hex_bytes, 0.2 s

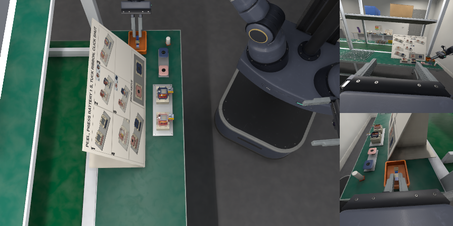R -115 1101 711, 1 58 -82, -100 0 -1, 12. L 415 896 289, -99 7 -7, -7 2 100, 110. Base. Camera 1134, 1 94 33, 100 -1 0

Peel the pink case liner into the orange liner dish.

8057FD803800800800C80800800800800800800000800800800
